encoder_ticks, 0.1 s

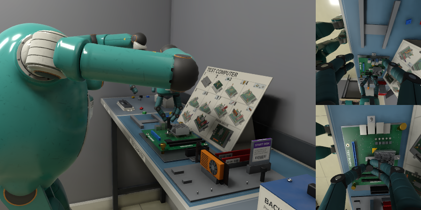R joints 84 43 -62 106 -96 96 -102, 426 -72 946, 1 1 -100, 100 0 1, 8, tips 0 -13 145, 12 11 146, -12 12 146. L joints 80 76 -58 117 -72 74 58, 407 166 1013, 0 -38 -93, 100 0 0, 68, tips 0 43 145, 12 -42 147, -12 -42 147. Torso joints 475. Base. Camera 45 -966 1223, 35 91 -23, 94 -35 2
2999,2542,1343,3252,958,3144,888,8,0,-13,145,12,11,146,-12,12,146,2957,2916,1385,3377,1230,2889,2703,68,0,43,145,12,-42,147,-12,-42,147,475,0,0,2048

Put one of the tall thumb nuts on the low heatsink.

2996,2540,1337,3254,953,3145,891,0,0,-4,142,12,6,144,-12,4,144,2957,2916,1385,3377,1230,2889,2703,68,0,43,145,12,-42,147,-12,-43,147,475,0,0,2048
